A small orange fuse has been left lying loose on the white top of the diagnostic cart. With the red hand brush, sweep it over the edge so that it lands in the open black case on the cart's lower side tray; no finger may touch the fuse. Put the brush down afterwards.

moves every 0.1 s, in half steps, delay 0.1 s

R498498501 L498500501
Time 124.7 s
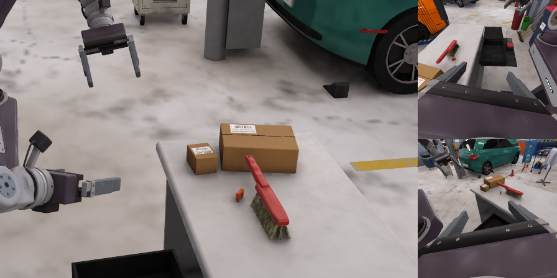C528 R458668524541540582591486461110e409604516 L454672652529552420404519477110e396600672

R506502511496500499500
R520510527489498499492
R537518549483496499500
R553526569475496500487
R563532580470496499500
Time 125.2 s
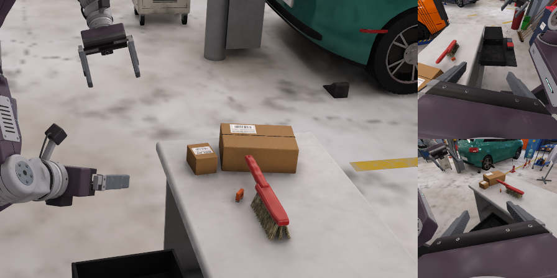C528 R464671531539547579592483465097e411602521 L454672652529552420404519477110e396600672

R566534585468494498495 L499498504
R568532585470494497500 L499498503
R568532585469496496494
R568532583468498494500
R568532583470496493495
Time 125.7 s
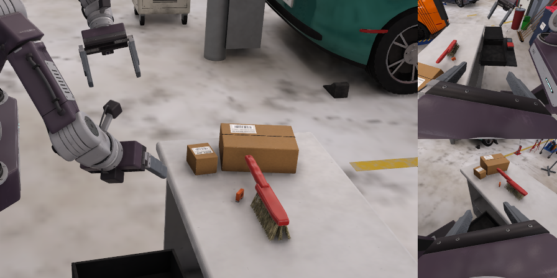C528 R484681555536568564593472477086e417596540 L454672652529552420404519477110e396600672

R568530585470496493500
R570530584472496491495
R570528584471496489500
R570528584473496488494
R570528584473496488500
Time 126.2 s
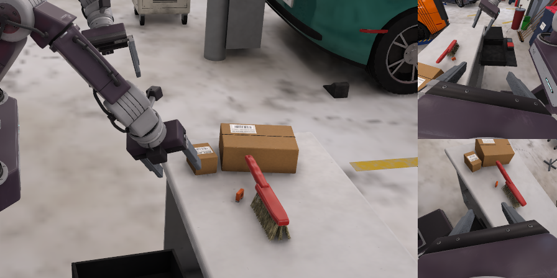C528 R503689577538580546592462490070e425598552 L454672652529552420404519477110e396600672

R570528582473496488495
R572528583474496485500
R573528585476496485495
R573526585476496485500
R573524585477494482494
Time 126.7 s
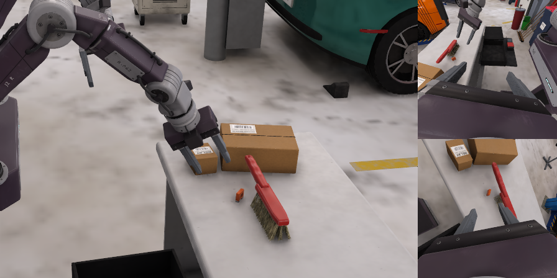C528 R522698598544585528588453505060e438607567 L454672652529552420404519477110e396600672

R573524585477494480500
R570526584477494482500
R562522572482496483500
R547516552487496485500
R527508529492498490500
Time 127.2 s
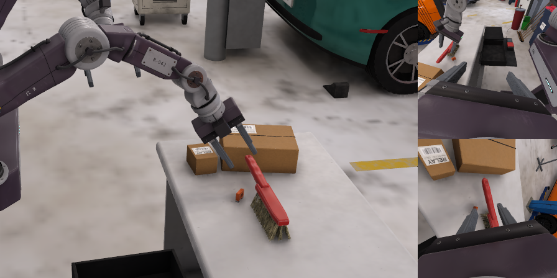C528 R539704618554583515581444519054e448625582 L454672652529552420404519477110e396600672

R509502509496500495497
R502498499499500498497
hold
hold
hold
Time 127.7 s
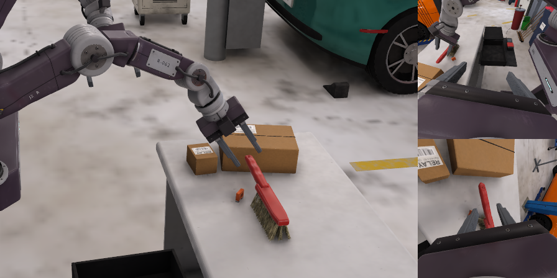C528 R540704619555582514580443520051e448627583 L454672652529552420404519477110e396600672

hold
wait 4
R497498497
hold
R497496497
hold
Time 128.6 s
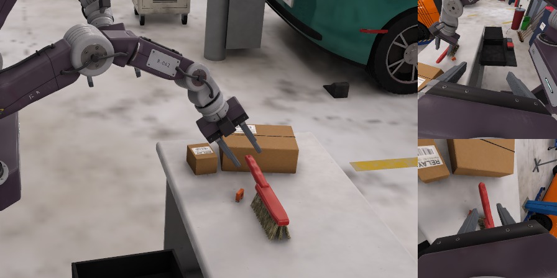C528 R540704619555582514580443520051e448626583 L454672652529552420404519477110e396600672

hold
R499502498
R507516502
R517532507
R525546513
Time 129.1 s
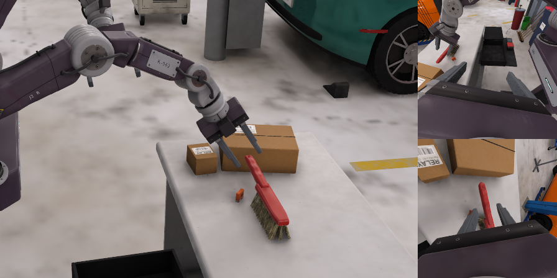C528 R541706619555582514580443520051e449628584 L454672652529552420404519477110e396600672

R530554515
R527552512
R522540509
R512520504
R503506501
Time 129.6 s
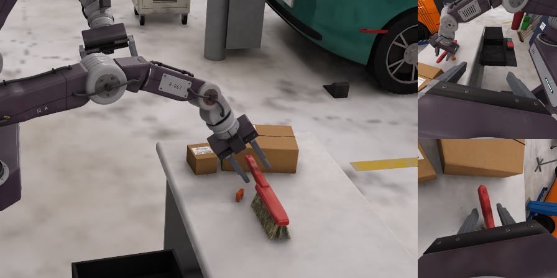C528 R548718623555583513580444520051e455645586 L455672652529552420404519477110e396600672

hold
R497498499501500497460
R497498499499500498460
R497498499500500500460
R499498498500500500460
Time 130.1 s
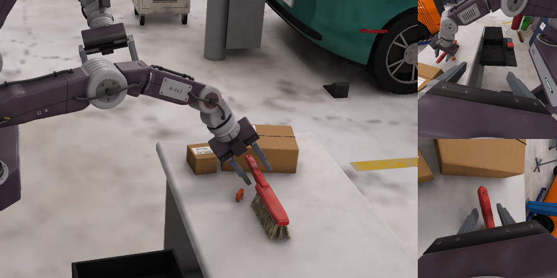C528 R548719623556582514579443520049e455646587 L454672652529552420404519477110e396600672

R499498496500500500490
R497498497500500500490
R497496497500500500490
hold
hold
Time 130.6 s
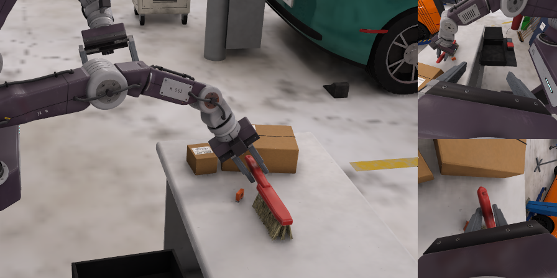C528 R548719623556582514580443520030e455646587 L454672652529552420404519477110e396600672

R497498499
hold
hold
hold
R497476497
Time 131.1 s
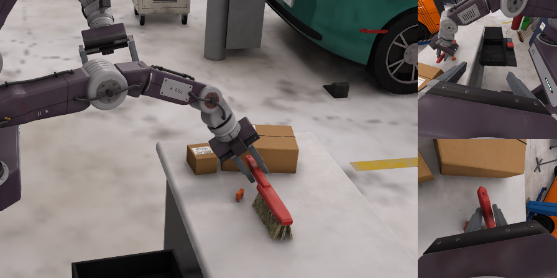C528 R548719623556582513580443520030e455647587 L454672652529552420404519477110e396600672

R493452498
R486426496499494498500
R477416499499486498500
R465434501500476500500
R455464504500466500500
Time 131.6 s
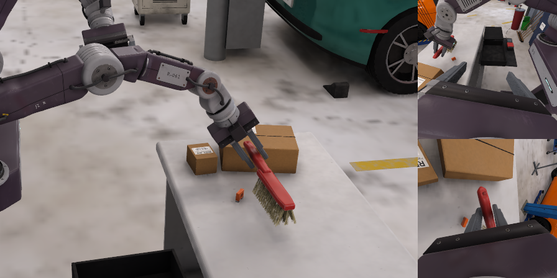C528 R546707624555581517578442523030e452636585 L454672652529552420404519477110e396600672

R451490506499462498500
R451500506499462498500
R451504506500462500500
R449506506502460499500
R449508506501460497500
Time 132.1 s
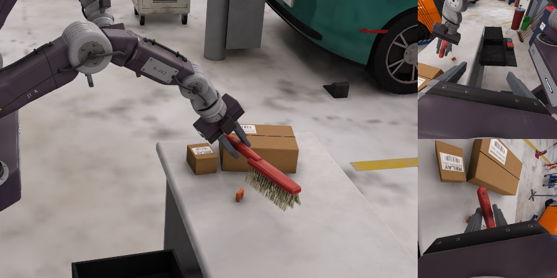C528 R533704626546581537565441548030e447622578 L454672652529552420404519477110e396600672

R449506506501460497500
R449506506499460498500
R449506504501462497500
R449506504501462497500
R449506504501462497500
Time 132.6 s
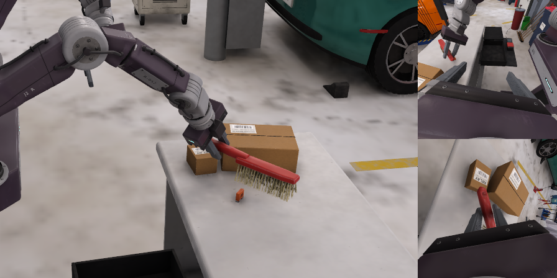C528 R521706628532579552543439566030e447619574 L454672652529552420404519477110e396600672

R449506504501462497500
R449506504502462499500
R449506504502462499500
R451506504501462497500
R459504503501470497500
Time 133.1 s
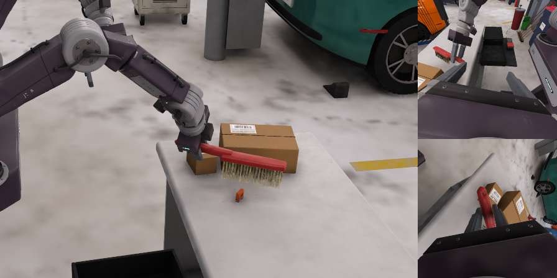C528 R509708630514578561519437575030e448620573 L454672652529552420404519477110e396600672

R469502502499478498500
R483498499499488498500
hold
hold
hold
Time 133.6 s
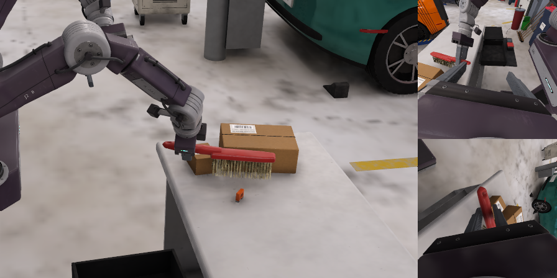C528 R503709631503578563506437577030e449621573 L454672652529552420404519477110e396600672

R499516496
R498534494499502496500
R499540490499504496500
R499534485499506498500
R497522472497512499500
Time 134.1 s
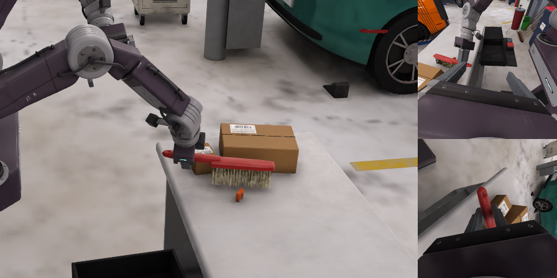C528 R503716630505578562507437578030e450623573 L454672652529552420404519477110e396600672

R497508459497518497500
R500498443495524497500
R500498430494530500500
R497498415492538501500
R490498400491544503500
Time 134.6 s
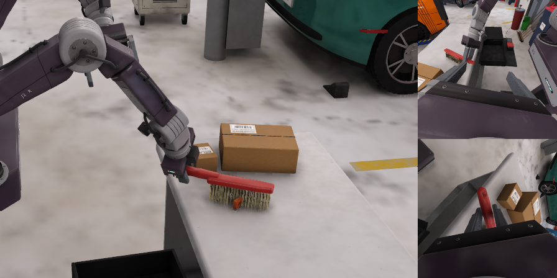C528 R503718614520581556527441576030e446616567 L454672652529552420404519477110e396600672

R477498387489550504500
R460498374487554506500
R420498350486548509500
R390498336486536509500
R397490370488522508500
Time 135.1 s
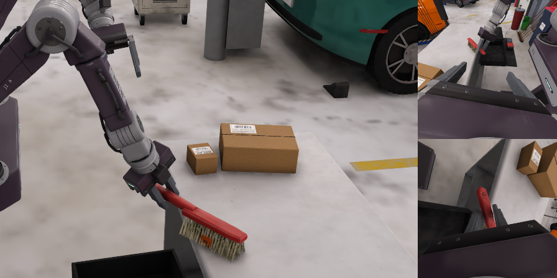C528 R487718579535587535560450562030e433602555 L454672652529552420404519477110e396600672

R429482420492508507500
R465486465
hold
hold
hold
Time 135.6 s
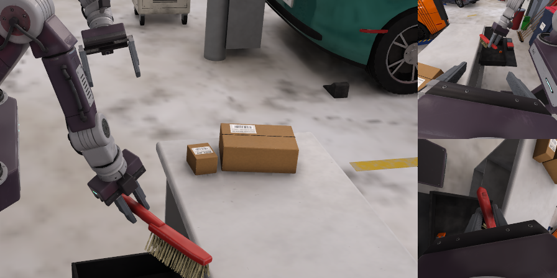C528 R478716569533589531565455561030e426599551 L454672652529552420404519477110e396600672

R499494498
hold
R499494498497500499500
hold
hold
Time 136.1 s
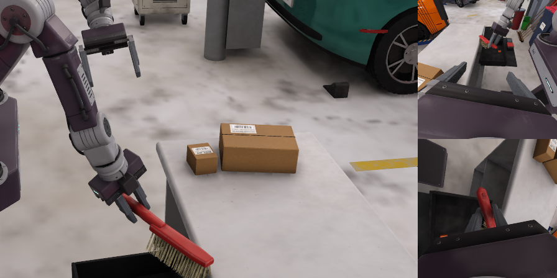C528 R478715569533589531565455562030e426598551 L454672652529552420404519477110e396600672

hold
hold
hold
hold
R500496500
hold
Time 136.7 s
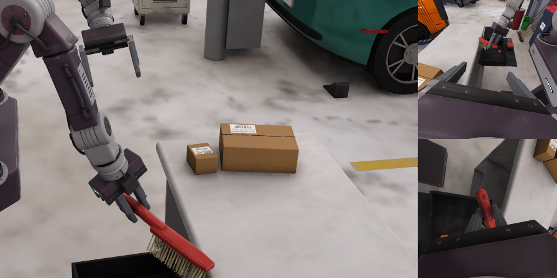C528 R478715569533589531565455562029e426598551 L454672652529552420404519477110e396600672

hold
hold
R500474500499500496500
R505452503
R519432513497502497500
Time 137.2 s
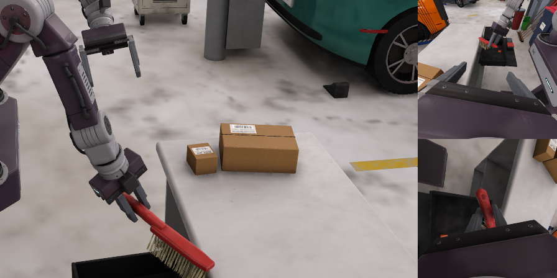C528 R478712569533589530565455561029e422596552 L455672652529552420404519477110e396600672

R535426524495504497500
R559450545494506496500
R580484562495506497490
R589504570497506497490
R591508571496506495490
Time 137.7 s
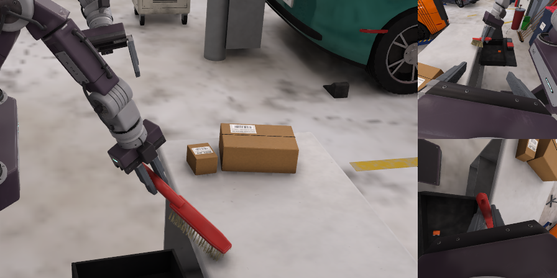C528 R490702577535590525567457561022e421596557 L454672652529552420404519477110e396600672

R589508571496508493500
R587510572498508494500
R587510572497508492500
R589510571497508492500
R590510573497508491500
